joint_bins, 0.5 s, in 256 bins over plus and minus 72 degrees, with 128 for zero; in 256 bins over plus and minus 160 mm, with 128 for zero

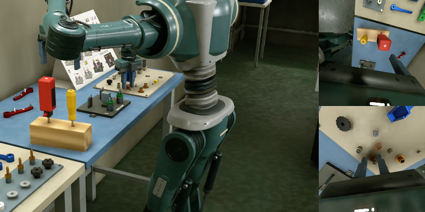R joints 86 42 -119 104 -101 60 -95, 417 -194 19, 0 1 -100, -34 -94 -1, 30. L joints 122 84 -106 130 -77 100 -32, 311 330 274, 0 0 -100, 98 18 0, 110. Torso joints 485. Base. Camera -678 1374 734, 47 -79 -39, -85 -53 4

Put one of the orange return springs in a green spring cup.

128 128 128 128 128 128 128 0 128 128 128 128 128 128 128 255 128 128 128 128
